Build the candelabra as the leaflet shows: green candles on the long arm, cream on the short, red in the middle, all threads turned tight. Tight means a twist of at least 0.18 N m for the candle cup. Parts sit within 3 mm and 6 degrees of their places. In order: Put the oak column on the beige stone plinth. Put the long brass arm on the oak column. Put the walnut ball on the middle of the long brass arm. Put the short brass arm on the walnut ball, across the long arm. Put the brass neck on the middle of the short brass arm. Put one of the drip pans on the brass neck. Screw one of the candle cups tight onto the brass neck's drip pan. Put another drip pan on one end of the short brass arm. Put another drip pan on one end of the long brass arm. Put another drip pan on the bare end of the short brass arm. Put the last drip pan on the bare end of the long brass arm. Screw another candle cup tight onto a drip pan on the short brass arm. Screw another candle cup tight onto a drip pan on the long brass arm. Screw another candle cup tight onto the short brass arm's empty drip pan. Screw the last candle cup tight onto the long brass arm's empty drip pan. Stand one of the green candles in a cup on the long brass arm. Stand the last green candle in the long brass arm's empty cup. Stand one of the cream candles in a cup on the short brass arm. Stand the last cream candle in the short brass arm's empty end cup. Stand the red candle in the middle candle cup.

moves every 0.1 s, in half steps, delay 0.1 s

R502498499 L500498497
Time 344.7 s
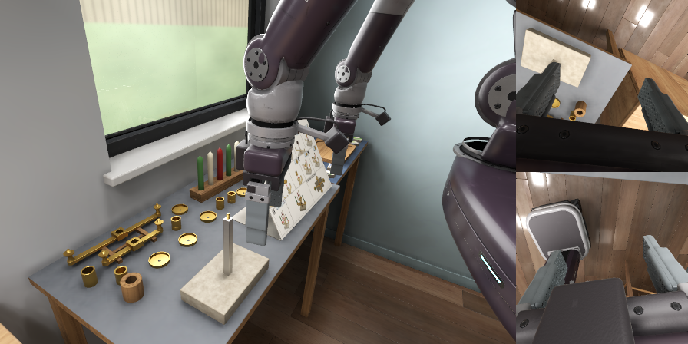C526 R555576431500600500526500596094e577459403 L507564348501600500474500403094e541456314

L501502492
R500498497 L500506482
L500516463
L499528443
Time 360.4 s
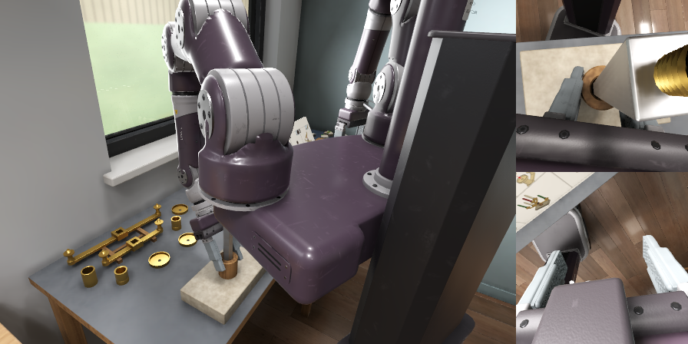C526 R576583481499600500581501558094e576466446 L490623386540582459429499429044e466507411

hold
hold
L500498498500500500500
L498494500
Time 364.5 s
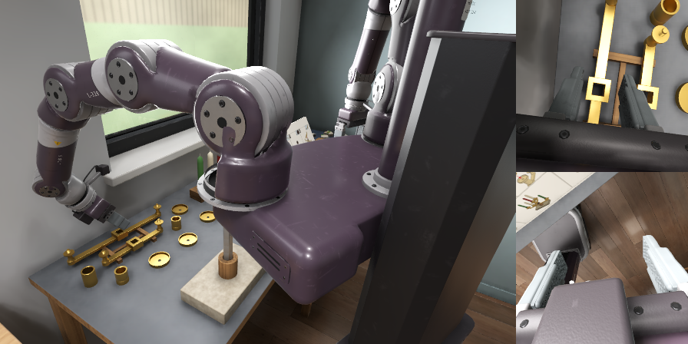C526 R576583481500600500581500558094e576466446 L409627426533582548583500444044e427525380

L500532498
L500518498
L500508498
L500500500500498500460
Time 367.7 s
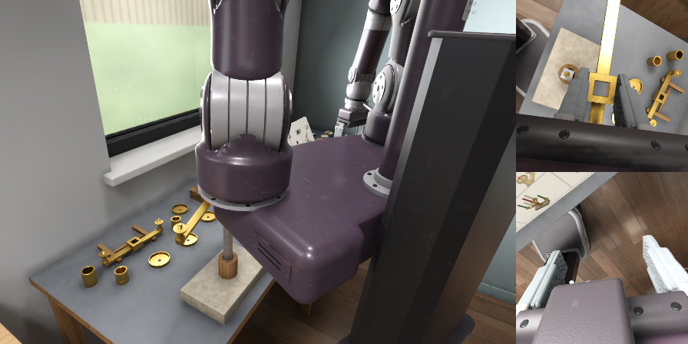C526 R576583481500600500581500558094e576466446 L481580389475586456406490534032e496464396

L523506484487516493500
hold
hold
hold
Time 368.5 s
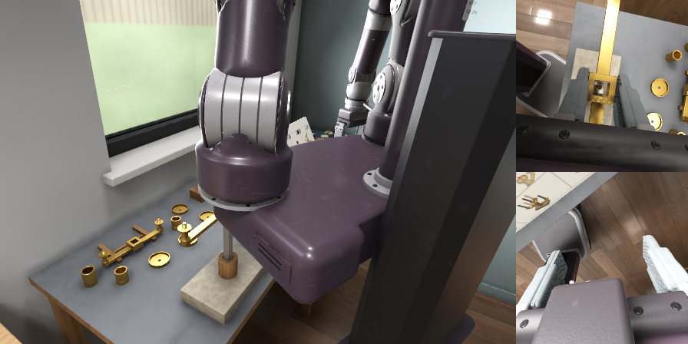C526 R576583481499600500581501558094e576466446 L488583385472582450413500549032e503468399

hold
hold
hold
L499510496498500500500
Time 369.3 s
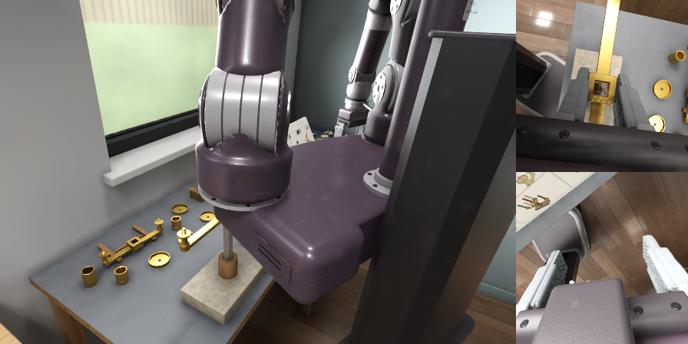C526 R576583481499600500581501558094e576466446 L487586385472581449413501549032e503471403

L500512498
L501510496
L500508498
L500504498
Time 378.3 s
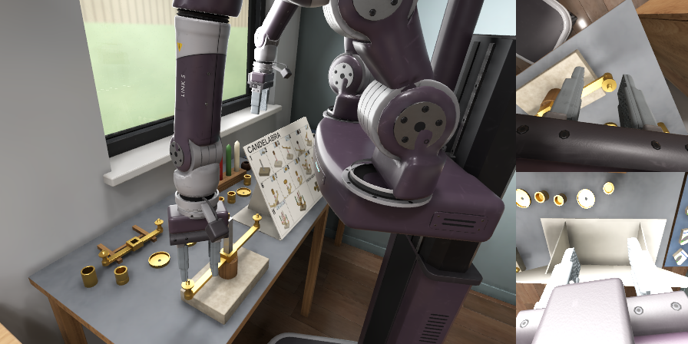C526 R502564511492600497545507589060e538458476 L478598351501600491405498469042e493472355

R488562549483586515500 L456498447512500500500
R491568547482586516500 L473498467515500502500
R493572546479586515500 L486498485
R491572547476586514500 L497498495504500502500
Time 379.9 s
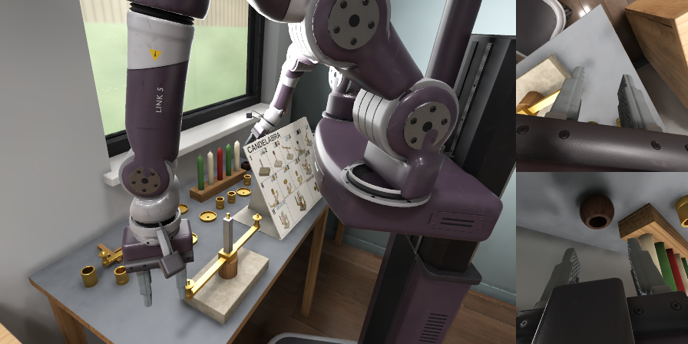C526 R491622550445582484528500404060e538519519 L468598340500600500405500469042e488473343

hold
hold
R498514497
R492532495
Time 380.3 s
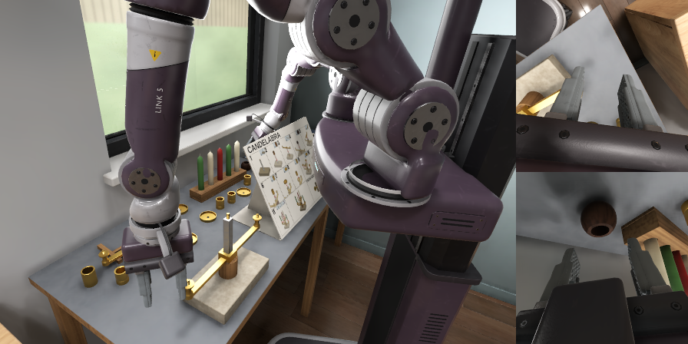C526 R491624550444582485525500403060e538521519 L468598340500600500405500468042e488473342

R494544494
R498546497
R501538497
R501526497
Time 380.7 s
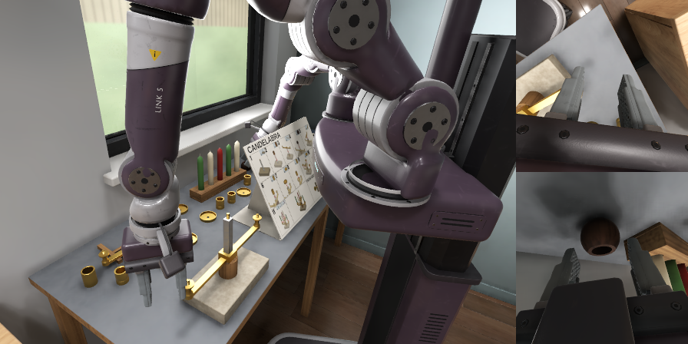C526 R489632550444582485526500403060e537530519 L468598340500600500405500469042e488473343

R501512497
R501504497
R502500499
hold
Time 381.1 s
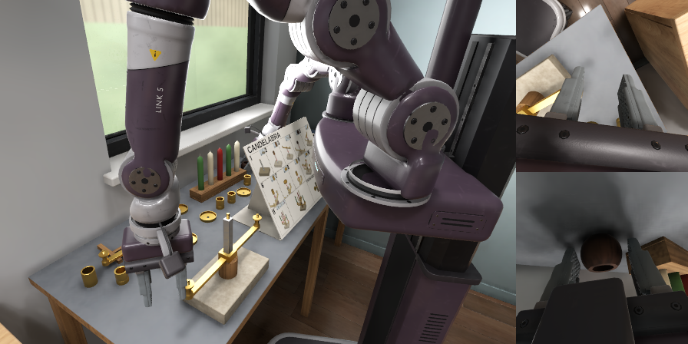C526 R489636550444582485526500403060e537534518 L468598340500600500405500468042e488473343

hold
R502496499500500500460
R502496499500500500460
R501496497500500500460
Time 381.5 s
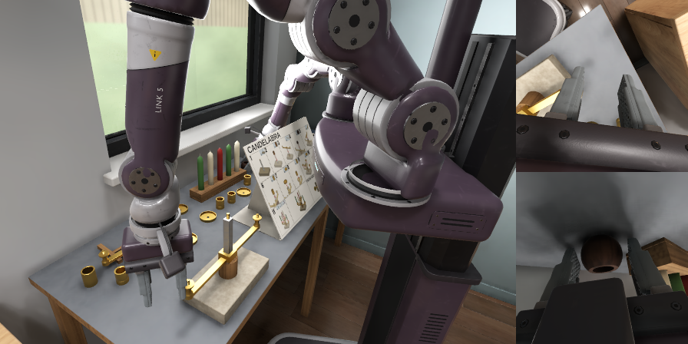C526 R489636550444582485525500403055e537535518 L468598340500600500405500468042e488473343

R501498497500500500490
R501492497500500500490
R502466496500498500490
R505436492502496499500
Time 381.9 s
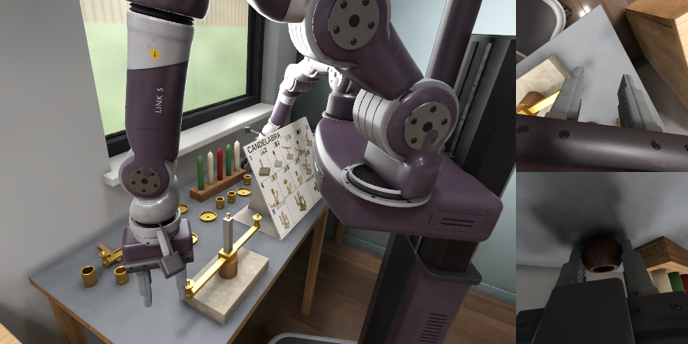C526 R489635550444582485525500403044e537534518 L468598340500600500405500468042e488473343

R511412475504488495500
R516402457506480494500
R520396448507476491500
R521396445504472491500
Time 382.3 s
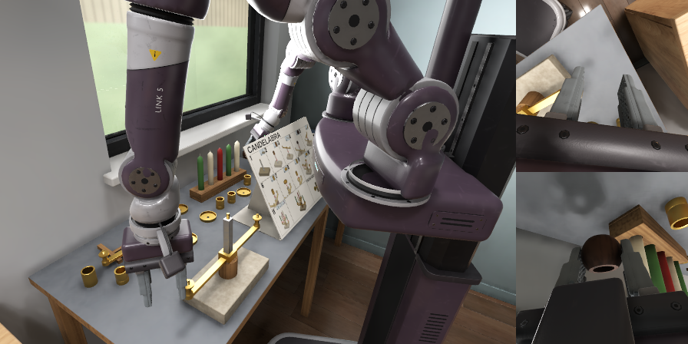C526 R492618544448584484534504406044e536515518 L468598340500600500405500468042e488473342

R521398445504472491500
R521398445505472492500
R521398445505472492500
R521398445502472492500
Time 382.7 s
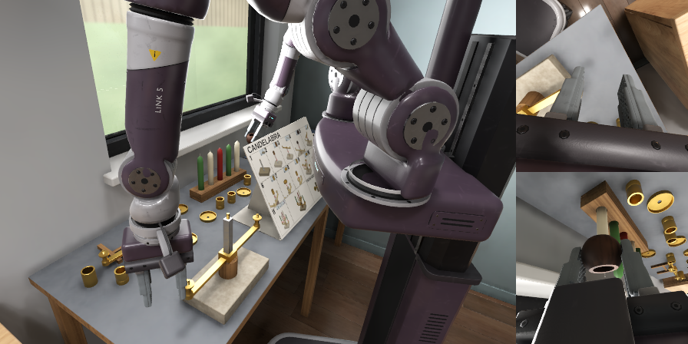C526 R496597533456588480551506414044e537491510 L468598340500600500405500468042e488473343

R521398445502472492500
R520402444502470492500
R518410438500470493500
R516422430500472493500
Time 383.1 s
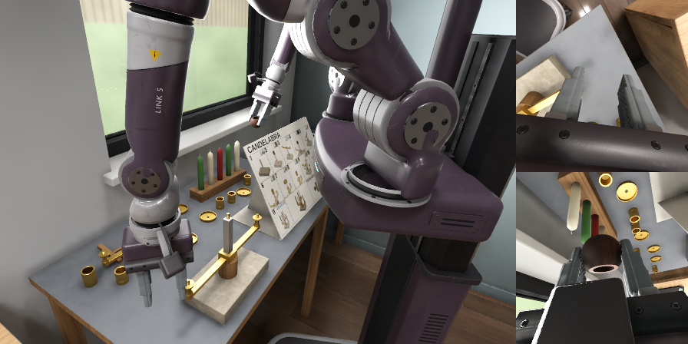C526 R500576522466591475568506427044e539472499 L468598340500600500405500468042e488473343

R512436423500472493500
R511448414499470494500
R508464404498470497500
R504476397498472497500
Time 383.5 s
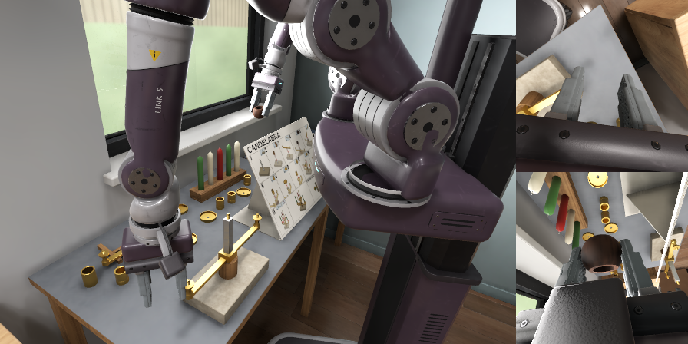C526 R502564506475592470581503442044e540460486 L468598340500600500405500468042e488473343

R501486390497472495500
R501494385497472495500
R500498383496472498500
R500498383496472498500
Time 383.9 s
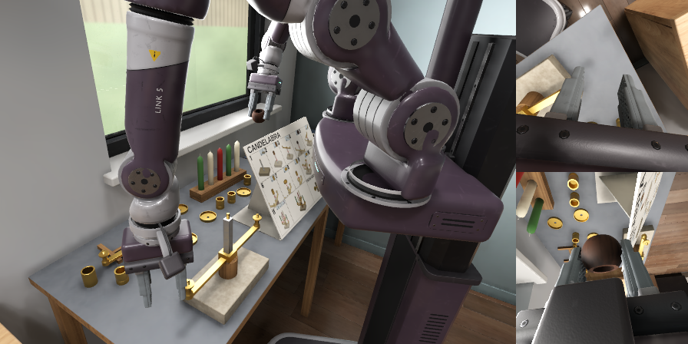C526 R502562483485593466591500459044e540454473 L468598340500600500405500468042e488473343

R502496382495472499500 L502498499
R502496382495472499500
R501496385492472498500
R501498385492472498500
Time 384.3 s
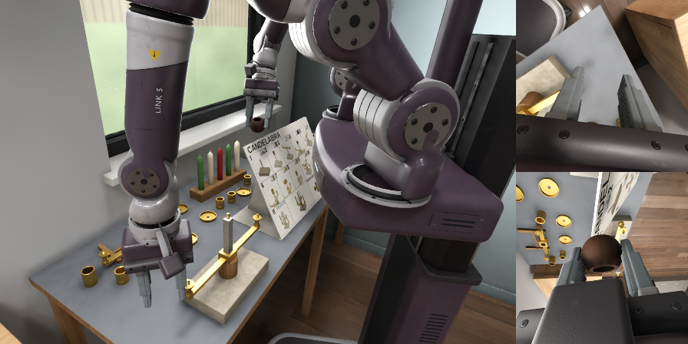C526 R502562458494592462598498478044e539452462 L468598340500600500405500468042e488473343

R500498383493472500500
R498498384491472501500
R497500387488472500500
R494506389488474500500
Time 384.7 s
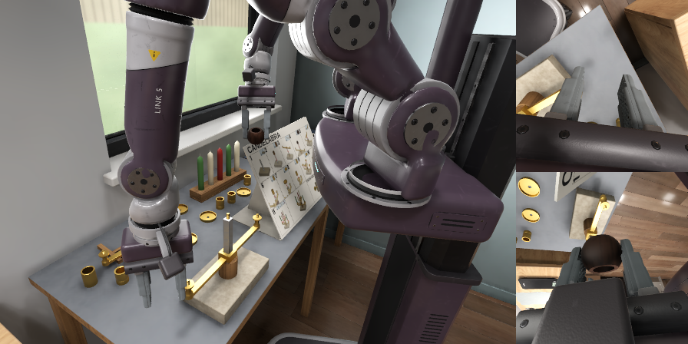C526 R501562434503591458600496499044e536451453 L468598340500600500405500468042e488473343

R488514391488474500500
R483520394488474500500
R477528400487474501500
R472536403487474501500
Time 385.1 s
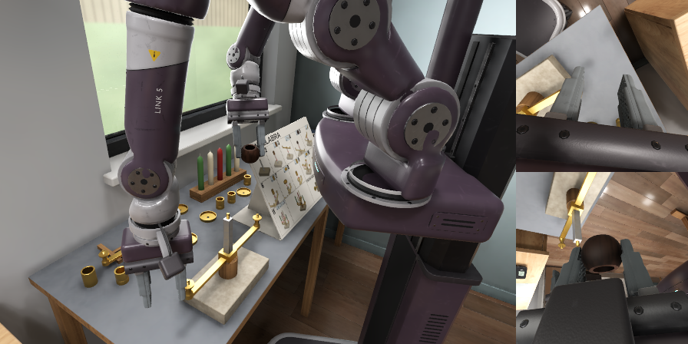C526 R498566412513588454598495518044e528455444 L468598340500600500405500468042e488473343

R468542405487476501500
R465546407486476504500
R469550418486478504500
R474550434489484502500
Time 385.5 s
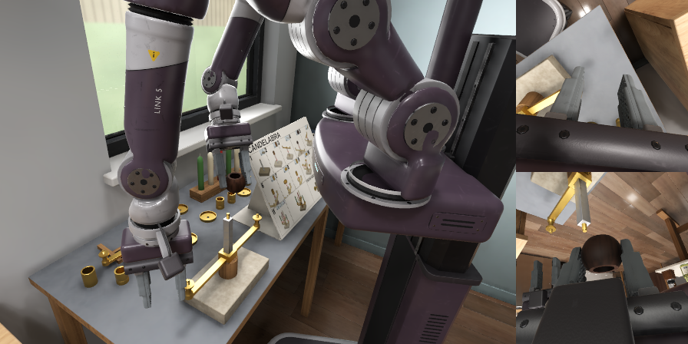C526 R491576392522584450593498537044e514466434 L468598339500600500405500468042e488473343

R486532462492492502500
hold
hold
R504498502500500500500
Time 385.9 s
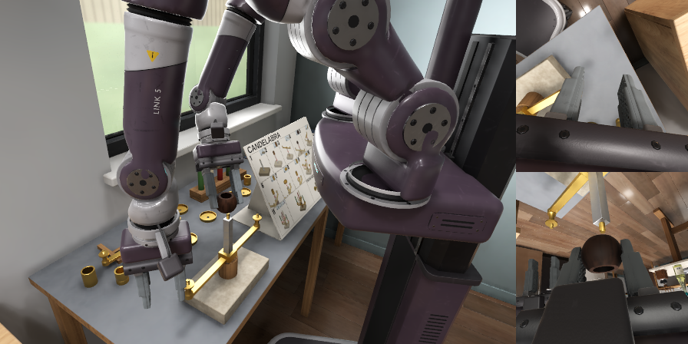C526 R488581385523582448591501542044e508475428 L467598339500600500405500469042e488473343

hold
hold
hold
hold
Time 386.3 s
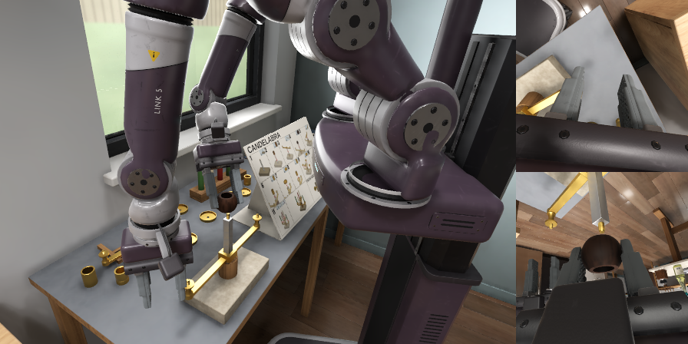C526 R488581385524582448591500542044e508475428 L468598339500600500405500468042e488473343

R503498505
hold
hold
hold
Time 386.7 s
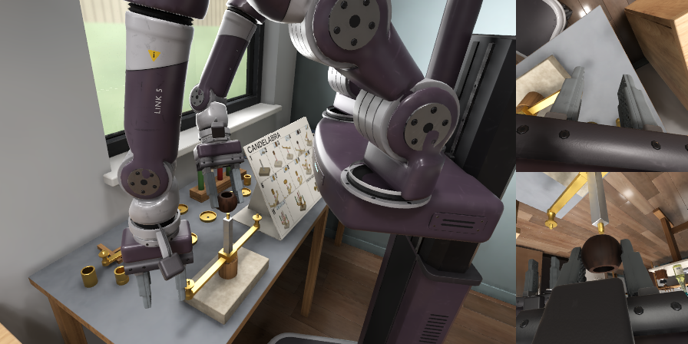C526 R488581385524582448591500542044e508475428 L468598339500600500405500469042e488473343

R505510501
R507522500
R507522500
R503518501
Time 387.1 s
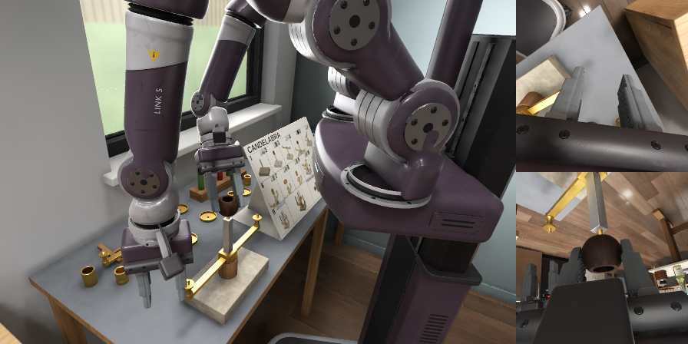C526 R489584385524582448591500542044e507476428 L468598339500600500405500468042e488473343

R503516501
R504514502
R504512502
R501510502
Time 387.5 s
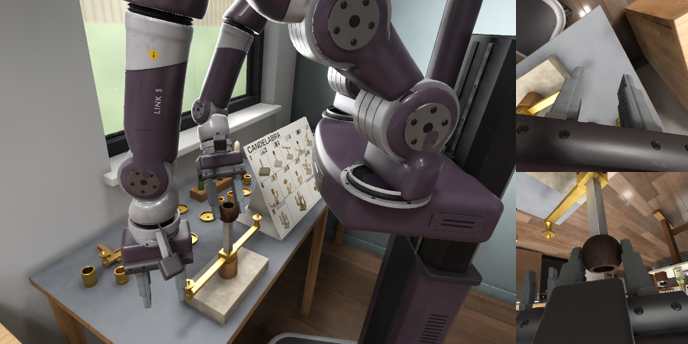C526 R489588385524582448591500542044e506479427 L468598339500600500405500468042e488473343

R501506502
R501502502
hold
R503500501
hold
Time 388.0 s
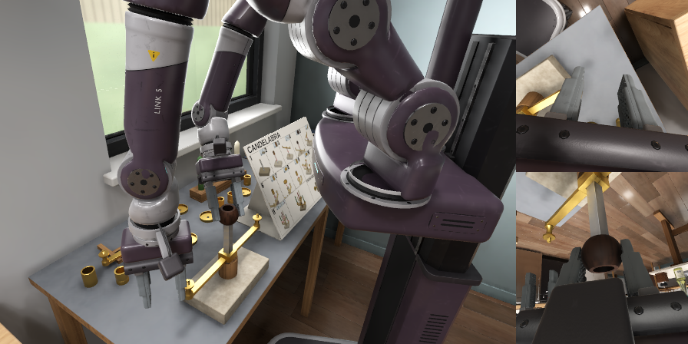C526 R489590385524582448591500542044e505481427 L468598339500600500405500468042e488473343

hold
R504506502
R504516502
R502532503
R501548502
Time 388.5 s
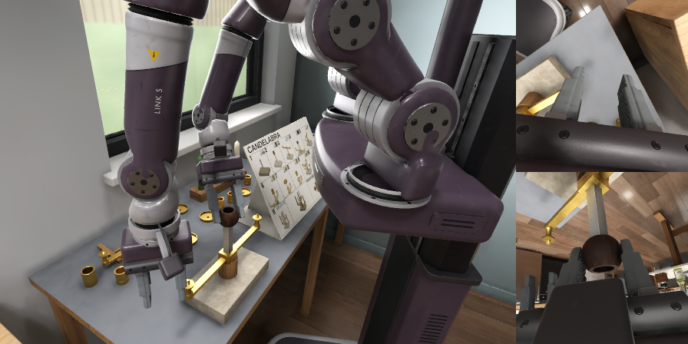C526 R489591385524582448591500542044e504482427 L468598339500600500405500468042e488473343

R501560502
R501564502
R503558501
R503546501
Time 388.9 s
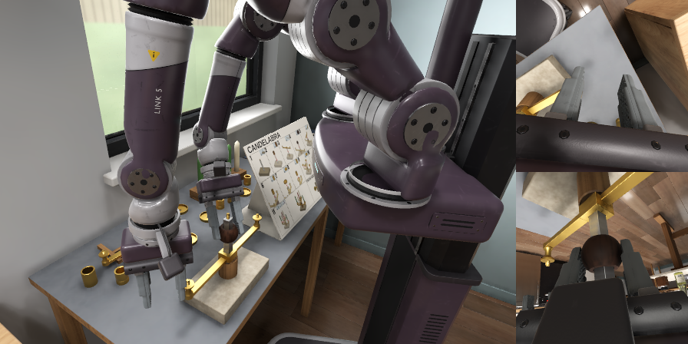C526 R489603385524582448591500542044e500492425 L468598339500600500405500468042e488473343

R501528502
R502514503
hold
R503500501
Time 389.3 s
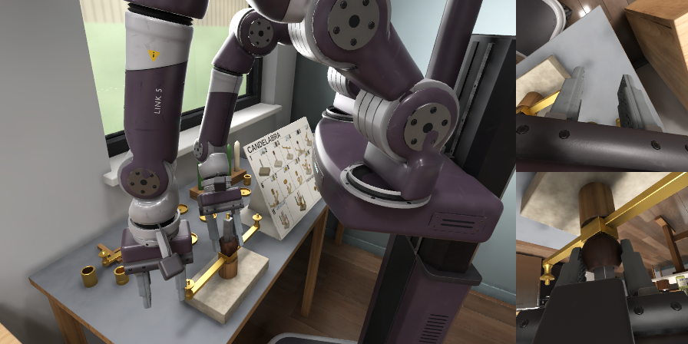C526 R489611385524582448591500542044e499499425 L468598339500600500405500469042e488473343

hold
hold
R501500502500498500512
hold
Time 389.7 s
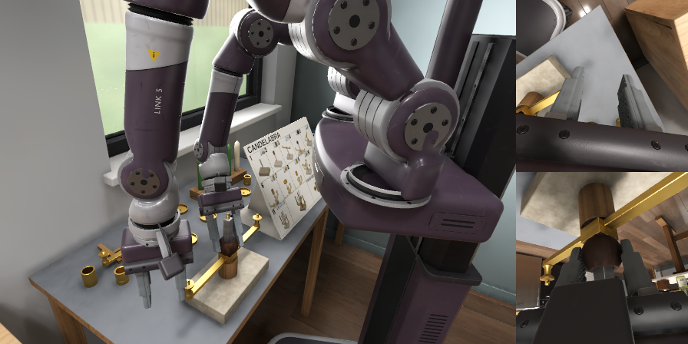C526 R489611385524582448591500542045e499499425 L468598339500600500405500468042e488473343

R503500501500500500500
hold
R500488507
R494472518
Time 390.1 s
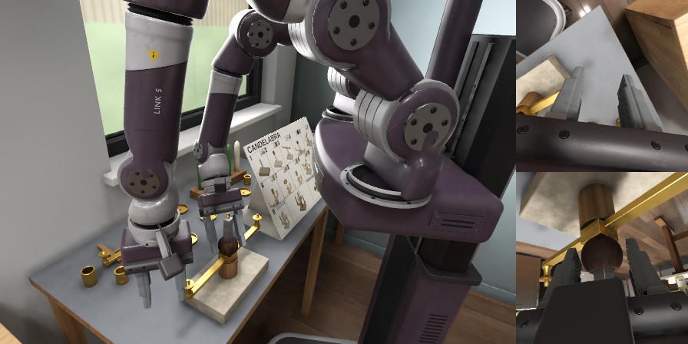C526 R489611385524582448591500542056e498499425 L468598339500600500405500468042e488473342

R481460530503504501500
R462458542506510499500
R437472547512522497488
R414500543520534495500
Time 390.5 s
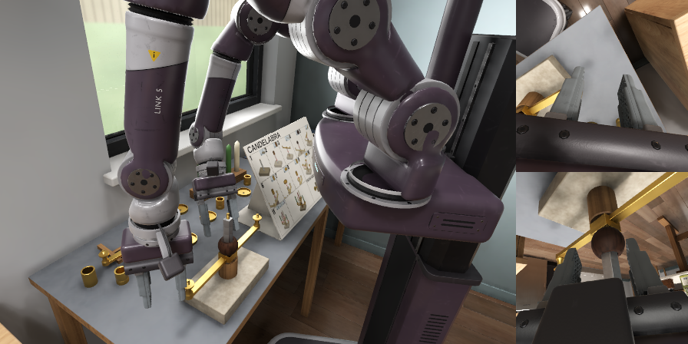C526 R483603392522583449593499537056e498493429 L468598339500600500405500469042e488473342

R400520539523542495500
R394528538524546497500
R393528539522548498500
R392528537522550501500
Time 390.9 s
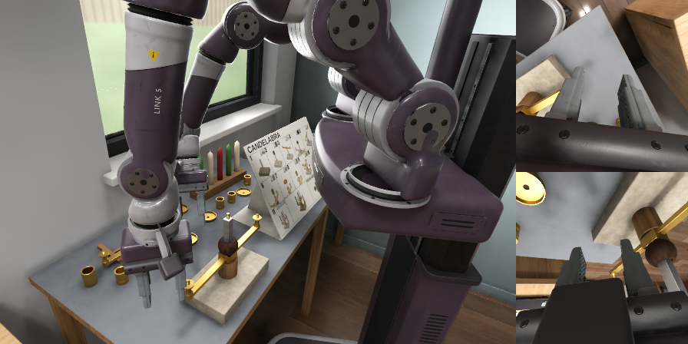C526 R462607400511590458599491507044e493496432 L467598339500600500405500468042e488473343

R393526539518550503500
R393526539518550506500
R393526539516552507500
R392526537514552508500
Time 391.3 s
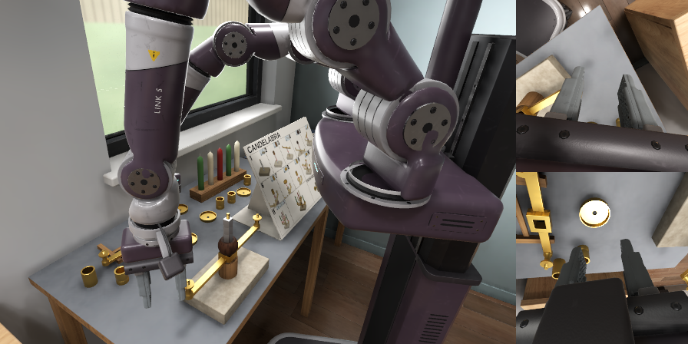C526 R440613407498595469595493471044e487505434 L468598340500600500405500468042e488473342

R407532532511546507500
R436544525509532507500
R464542514504518507500
R485522507
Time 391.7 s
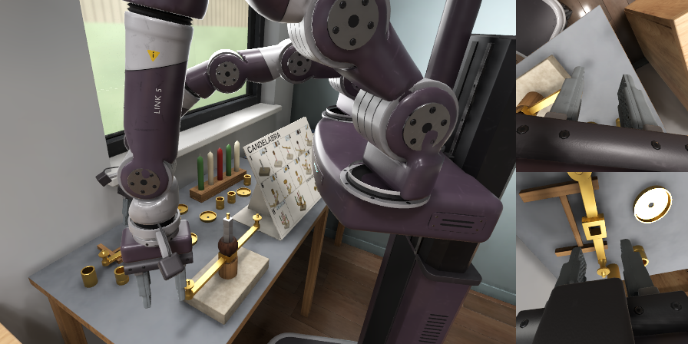C526 R423621413488597477584498446044e483520435 L467598339500600500405500469042e488473342

hold
R503498501501502502500
hold
hold
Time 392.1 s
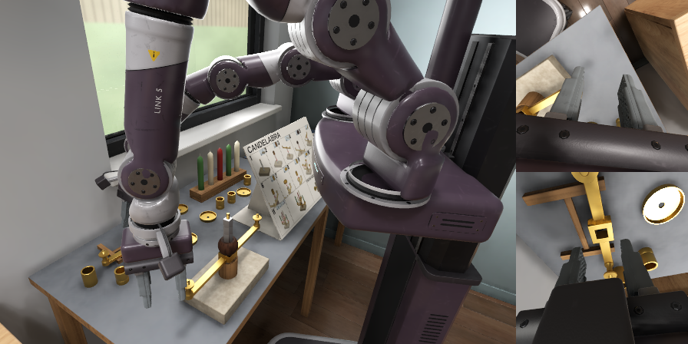C526 R422623413486597478583500444044e483523435 L468598339500600500405500469042e488473342

hold
R502514499
R501532497
R503546498
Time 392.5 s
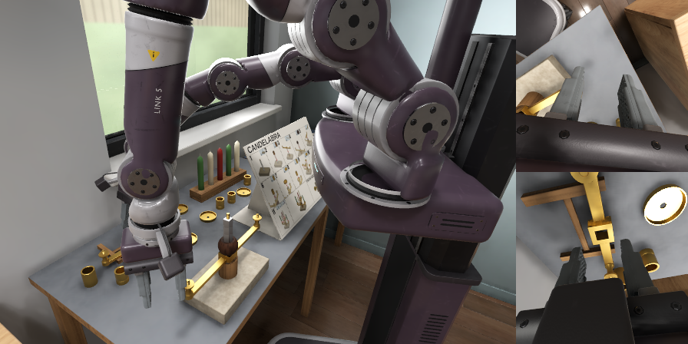C526 R422625413486597478583500444044e483525435 L468598339500600500405500468042e488473342

R503548501
R503540501498500501500
R504526502
R501512502
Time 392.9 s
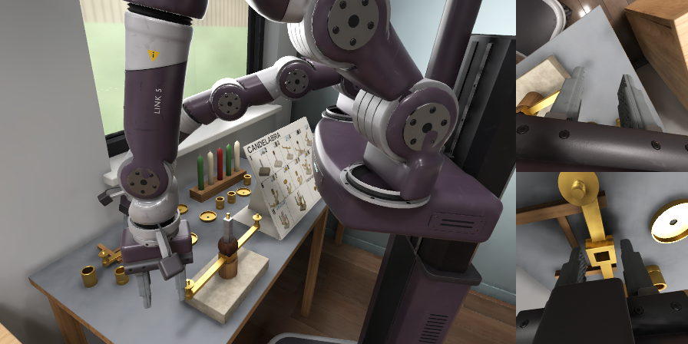C526 R421634413486597478583499444044e485536435 L468598339500600500405500469042e488473342

R503504501500500500460
R503500501500500500460
R501496502501500502461
hold
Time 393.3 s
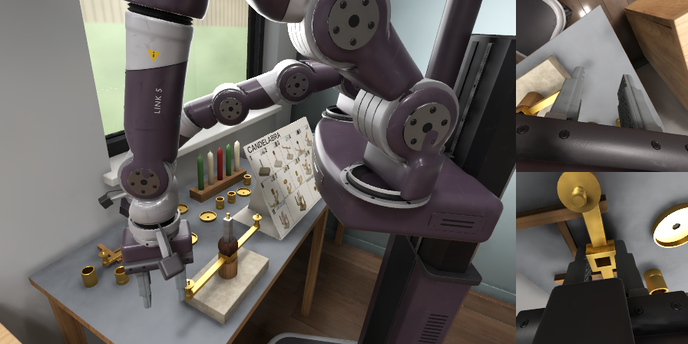C526 R422636413486597478583499444032e485539435 L468598339500600500405500468042e488473342

R503492501
R507466500500498500500
R514436496500492500500
R538414489503474501500
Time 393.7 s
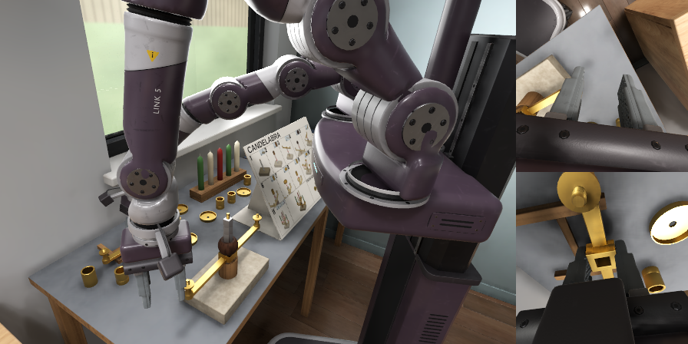C526 R422632413486597478583500445032e485535435 L467598340500600500405500469042e488473342

R567410483506454499500
R581408479508444498500
R584412477510442497500
R583414478507442496500
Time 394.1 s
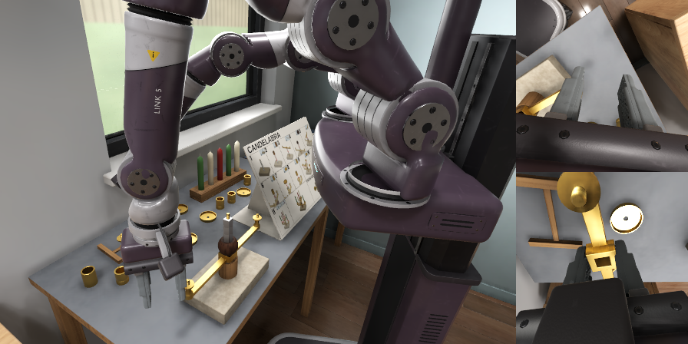C526 R435614409492597479597502474032e486510432 L468598339500600500405500468042e488473342

R584414477504442495500
R583414478504442495500
R584414477502440496500
R584414477501440495500
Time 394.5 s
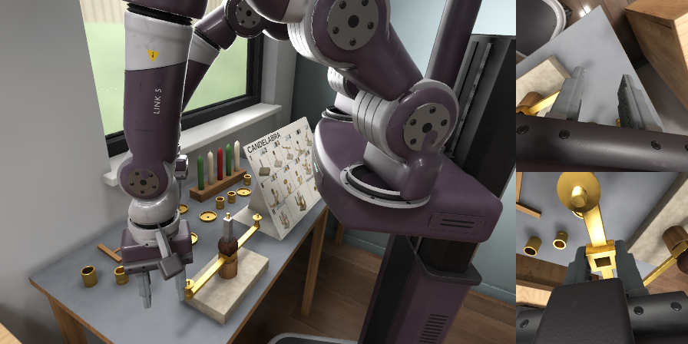C526 R452597404502598482599501516032e493490428 L468598339500600500405500468042e488473342

R584414477499442494500
R584416477499442494500
R586424476496442493500
R594442474494442494500
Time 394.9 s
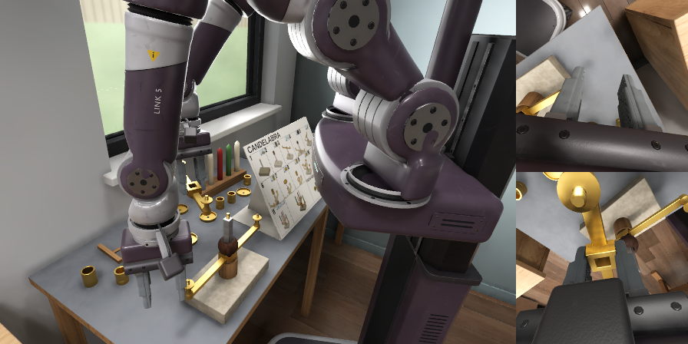C526 R469580399511598484583499556032e504474426 L468598339500600500405500468042e488473342

R600462472494442494500
R597488474494448494500
R583506478493458492500
R549508489495476496500
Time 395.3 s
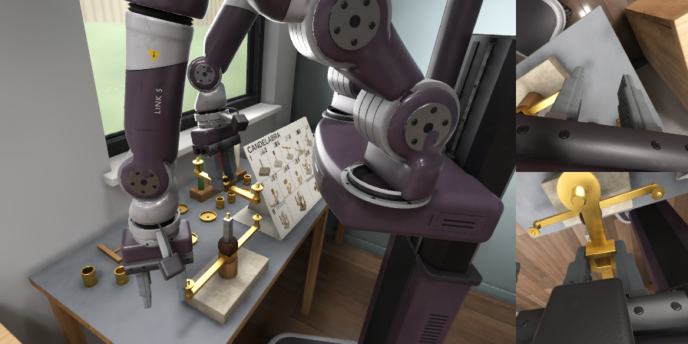C526 R489575394520597487556500583032e514465423 L468598339500600500405500468042e488473343

R520502498
R504498502499498498500
hold
R503496501
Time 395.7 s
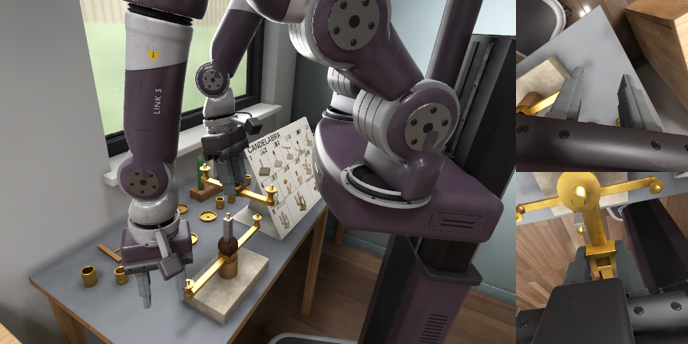C526 R492577393523596487550500587032e516465421 L467598339500600500405500468042e488473343

hold
hold
hold
R503496501
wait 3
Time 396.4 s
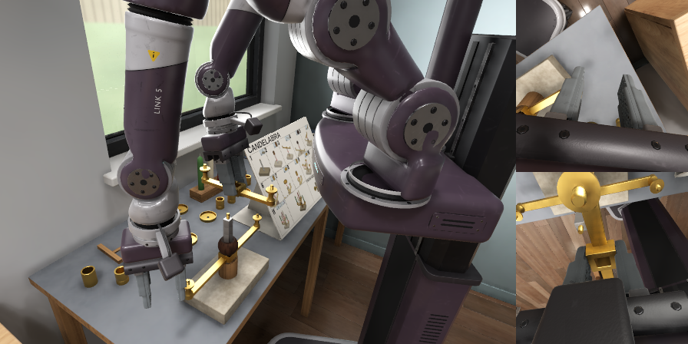C526 R493576393523596487550500587032e516465421 L468598339500600500405500468042e488473343

R502502499
R497508495
R491520485501500502500
R487530478
R488536477501500502500
